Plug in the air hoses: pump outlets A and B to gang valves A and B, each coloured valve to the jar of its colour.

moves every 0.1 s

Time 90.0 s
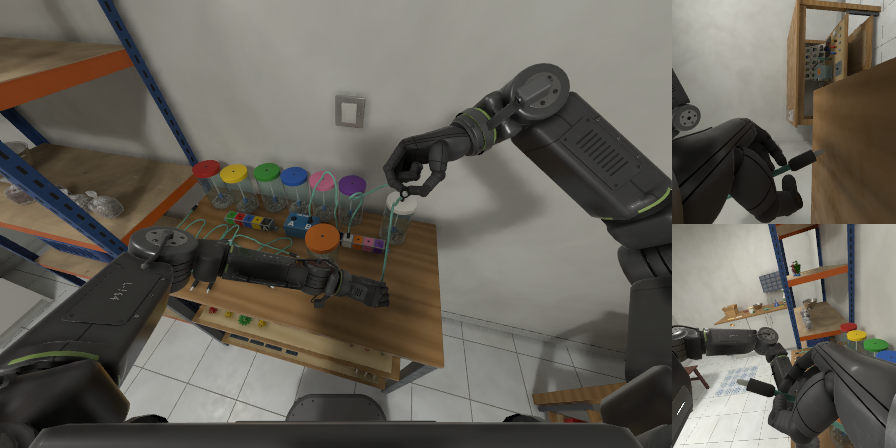C549 R521554311458558430414500551000t515530591i516544592m506538552r491537547l481536543e608562283 L528647315562566542429525566005t515475591i515450592m505463562r492466555l482467550e423583302 E500549

Lt500497500i501505500
Lt500497500i500505500
Lt500496500i500505500
Lt500496500i501505499
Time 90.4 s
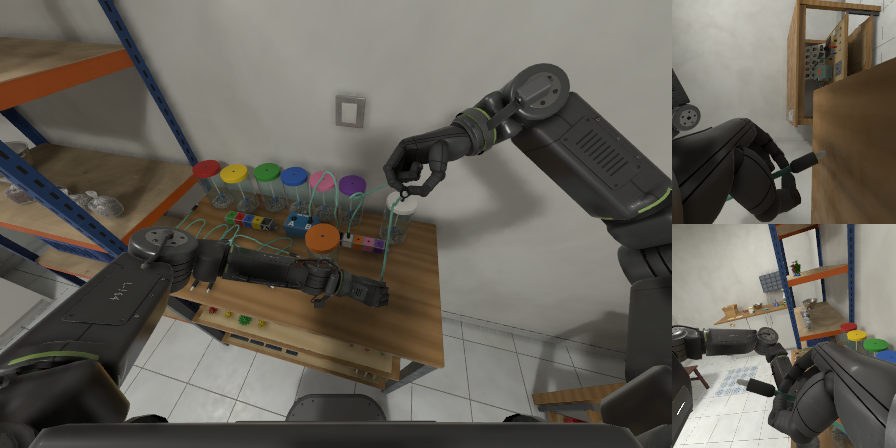C549 R521554311458558430414500551000t515530591i516544592m506538552r491537547l481536543e608562283 L528646315562566542429525566000t515472591i516455592m506463562r492466555l482467550e423583302 E500549

Lt500495499i501505498
Lt500498498i500502498
Lt501489494i502511493m500500499r500500499l500500499
Lt502480487i504518485m500500497r500500497l500500498
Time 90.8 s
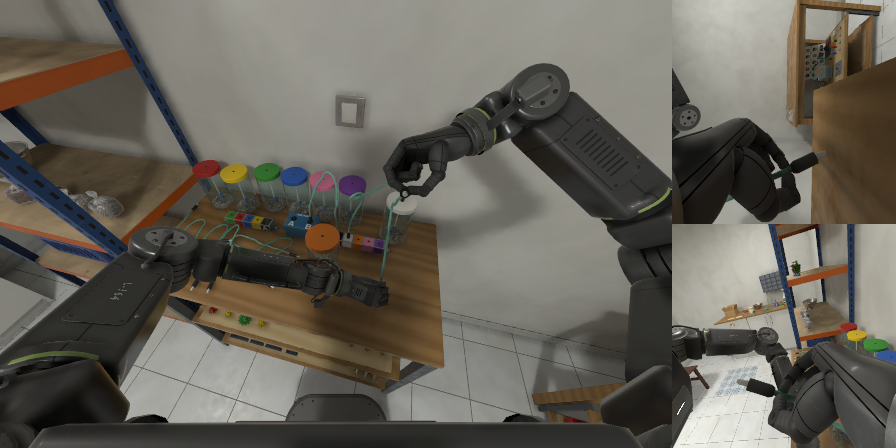C549 R521554311458558430414500551000t515530591i516544592m506538552r491537547l481536543e608562284 L528646315562566542429525566000t515472591i516456592m506463562r492466555l482467550e423583302 E500549

Lt504475482i506522480l501500498
Lm500500497l501499498
Lt503476484i505521482m500500497r500500498l501499498
Lt502480488i504518486r500500498l500500498
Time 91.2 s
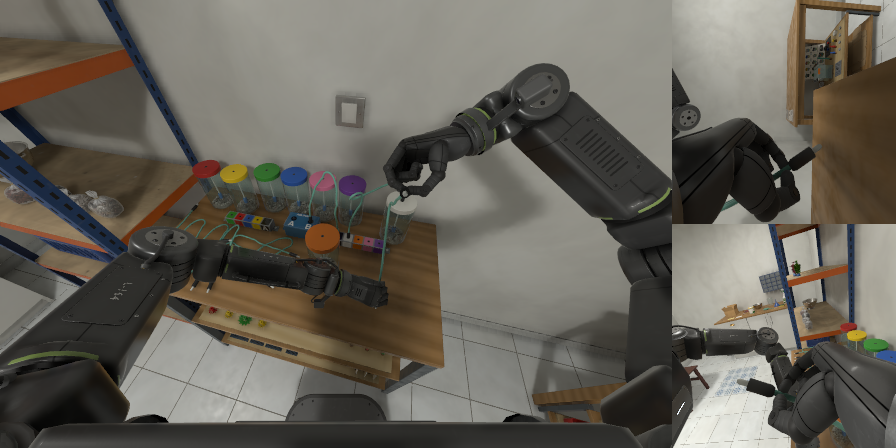C549 R521554311458558430414500551000t515530591i516544592m506538552r491537547l481536543e608562284 L528646315562566542429525566000t515470590i516456591m506463558r492466552l483467547e423583302 E500549

Lt502485492i503514491m500500497r500500498l500500498
Lt501488494i502512493r500500498l500500498
Lm500500498r500500498
Lm500500498r500500498l500499498
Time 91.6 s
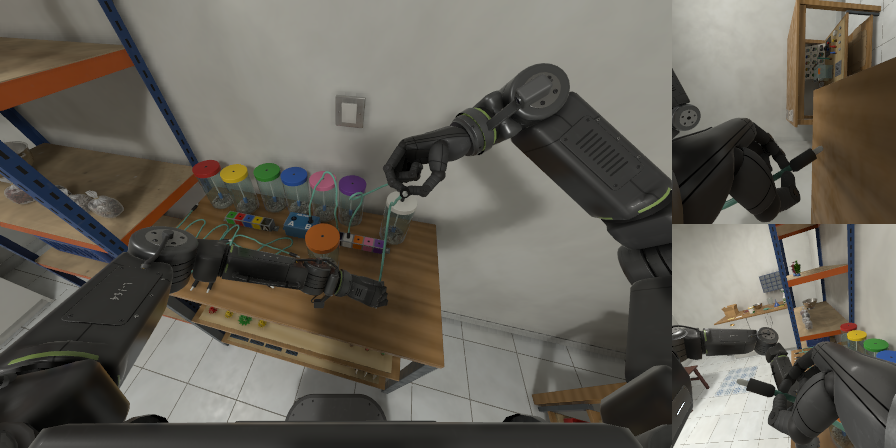C549 R521554311458558430414500551000t515530591i516544592m506538552r491537547l481536543e608562284 L528646315562566542429525566000t515471591i516456592m506463555r492466549l482467545e423583302 E500549

Lt501487493i502512492m500500498
Lm500499498r499499499
Ll500499499
Lr500499499
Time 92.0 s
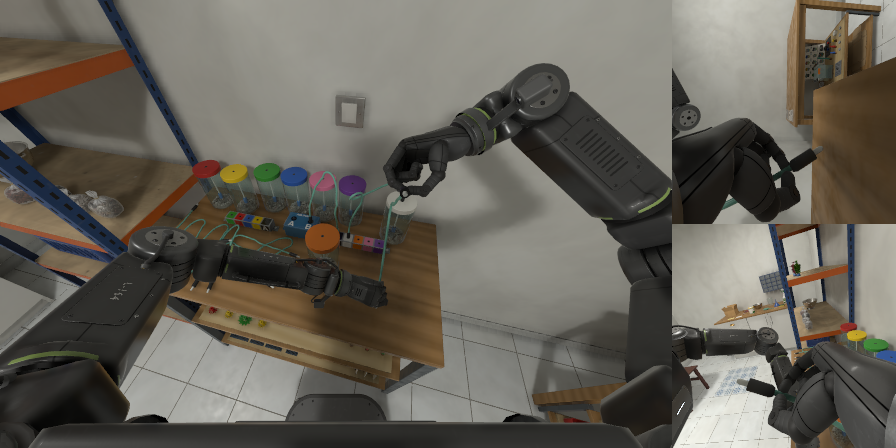C549 R521554311458558430414500551000t515530591i516544592m506538552r491537547l481536543e608562284 L528646315562566542429525566000t515471591i516456592m506462553r491465548l482465543e423583302 E500549

Lr500499499
hold
L498497499
R502500498502499500500 L491489501
R504501498505499499500 L484479504
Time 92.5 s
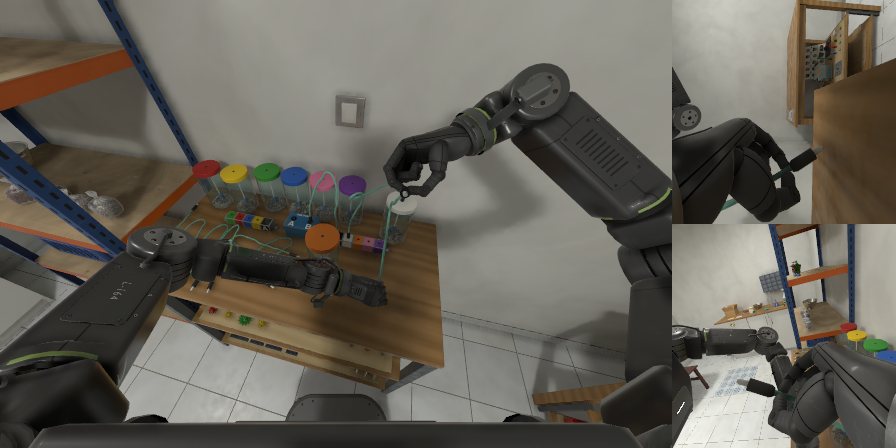C549 R522554311459558430414500551000t515530591i516544592m506538552r491537547l481536543e608562283 L527645315562566542429525566000t515471591i516456592m506462553r492464547l482465542e422582302 E500549

R507503498509499498500 L476465509
R508506500513499498500 L472453514500499499500
R508510502516499497500e507495492 L473446518500496499500t502486492i503513491
R507514504519499497500e509491490 L476443520500493500500t502483490i503515489
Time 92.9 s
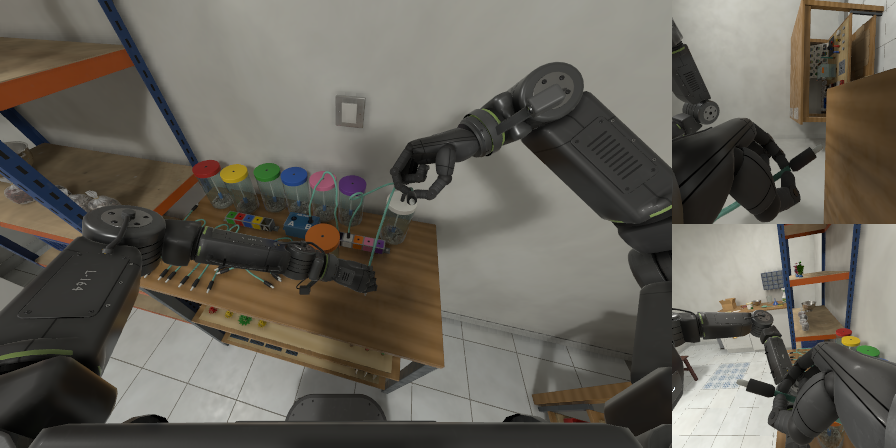C549 R524556311460566436413496550000t515530591i516544592m506538552r491537547l481536543e610562281 L520634319562566543428525565000t515471591i516456592m506462553r492464547l482465542e413570303 E500549

R506518506521499497500e508494490 L481443523500490500500t502481489i504517487
R506522507522498497500e507500490 L485444526500488500500t503479487i505519485
R505525508523498496500e506503491 L489447528500486500500t503477485i505520483
R505528510523499496500 L492450530501485501500
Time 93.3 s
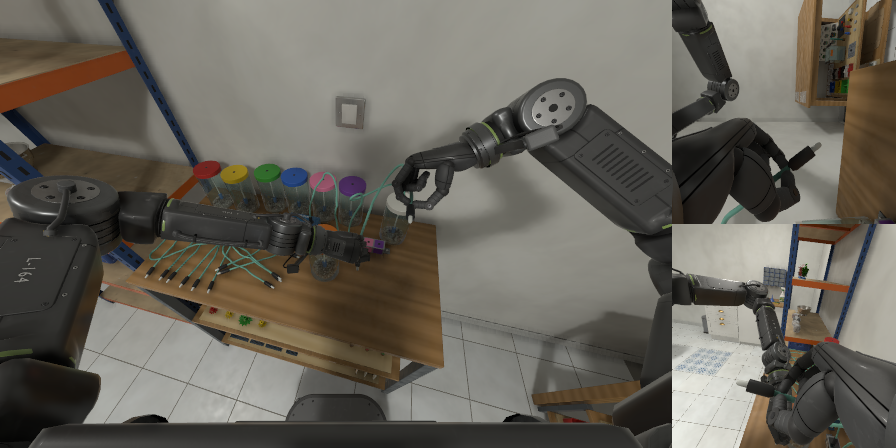C549 R527565315465583456412486546000t515530591i516544592m506538552r491537547l481536543e613561277 L513613329555566551420525554000t515470591i516456592m506462553r492464547l482465542e407556302 E500549

R504530510523499496500 L495453531501484501500
R504532511523499496500 L497455532501485502500
R504533511523499496500 L499458533501485502500
R505535511523499496500t502517489i504483487 L500462534501485502500
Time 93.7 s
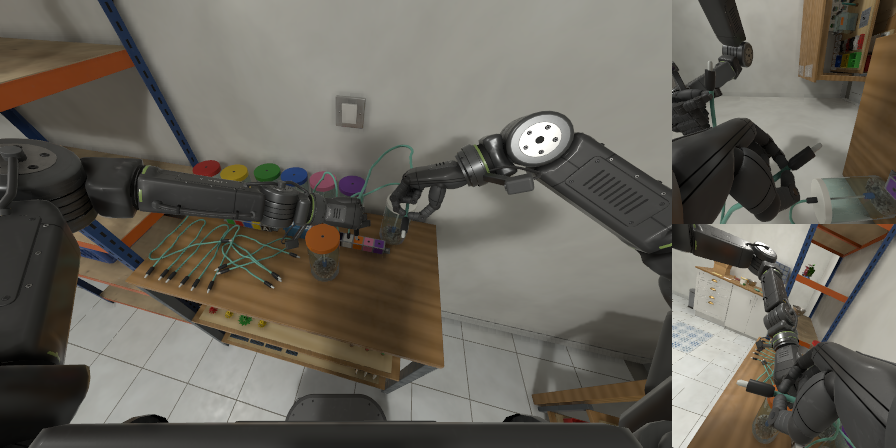C549 R529576320469593480411479540000t515530591i516544592m506538552r491537547l481536543e616563273 L512597341544567560411523539000t515470591i516456592m506462553r492464547l482465542e408543302 E500549

R505536511523499496500t502520487i504481484 L501465535502485502500t503477484i505521482
R505537512523499496500i504481485 L502469537502485503500
R504538513523499496500 L503473537502485503500t504476483i506522481
R504538514523499496500t503523484i505479481 L504477538503486504500
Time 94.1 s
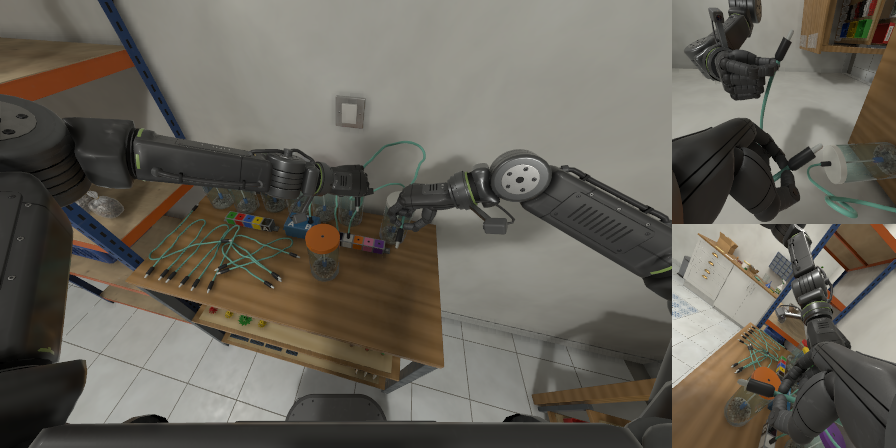C549 R531589325474596506409474532000t515530591i516544592m506538552r491537547l481536543e618567268 L512586354530567568405519523000t515470590i516456592m506462553r492464547l482465542e414532303 E500549

R505539514523500495500t504525482i506477479 L504481538503486504500
R505540515523500495500t504527479i506475476 L504485539504487505500
R504541516523499495500t505529476i507474473 L504490540504488505500
R504540518523499495500 L504495540505489506500
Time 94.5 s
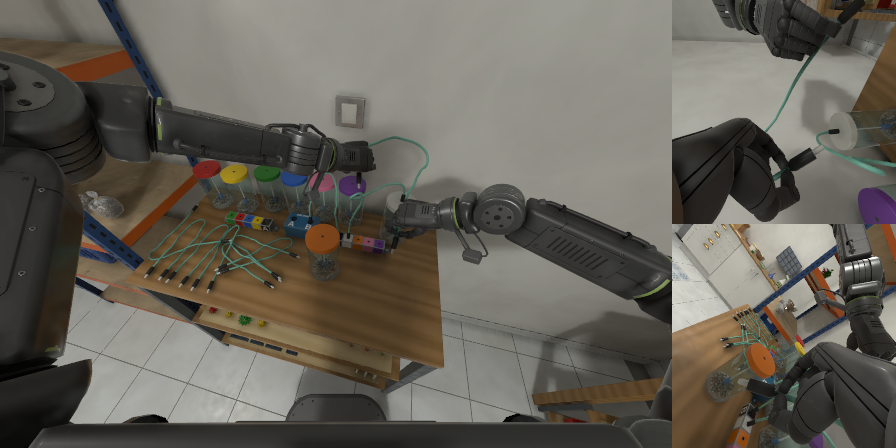C549 R533603332479593531407471524000t515531591i516544592m506538552r491537547l481536543e618571264 L514581368516566574401513509000t515470590i516456592m506462553r492464547l482465542e425525304 E500549

R504540520523499495500 L503500541506490506500
R504540522523500495500 L503505540507490507500
R503540524523500495500 L502510539508491507500
R503539526523500495500 L501515537508492507500
